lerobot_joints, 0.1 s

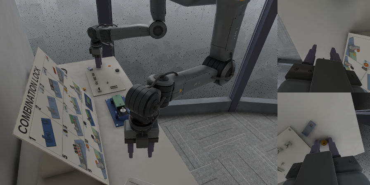R joints -10 -5 20 100 29 -88 -29, 323 -390 15, 0 0 -100, -35 -94 0, 32. L joints -11 0 15 111 17 -101 41, 347 365 90, 0 0 -100, 95 -32 0, 49. Torso joints 562. Base. Camera 494 698 595, -31 -74 -60, -93 37 2
{"right_j1.pos": -10.3, "right_j2.pos": -4.7, "right_j3.pos": 20.5, "right_j4.pos": 100.1, "right_j5.pos": 28.8, "right_j6.pos": -88.4, "right_j7.pos": -29.2, "right_grip.pos": 34, "left_j1.pos": -11.0, "left_j2.pos": 0.3, "left_j3.pos": 14.7, "left_j4.pos": 111.0, "left_j5.pos": 16.8, "left_j6.pos": -100.8, "left_j7.pos": 40.8, "left_grip.pos": 52, "t1.pos": 561.9, "forward.pos": 0.0, "left.pos": 0.0, "turn_left.pos": 0.0}

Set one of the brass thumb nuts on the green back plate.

{"right_j1.pos": -10.3, "right_j2.pos": -4.7, "right_j3.pos": 20.5, "right_j4.pos": 100.1, "right_j5.pos": 28.8, "right_j6.pos": -88.4, "right_j7.pos": -29.2, "right_grip.pos": 13, "left_j1.pos": -11.0, "left_j2.pos": 0.3, "left_j3.pos": 14.7, "left_j4.pos": 111.0, "left_j5.pos": 16.8, "left_j6.pos": -100.8, "left_j7.pos": 40.8, "left_grip.pos": 52, "t1.pos": 561.9, "forward.pos": -0.1, "left.pos": 0.2, "turn_left.pos": 0.0}
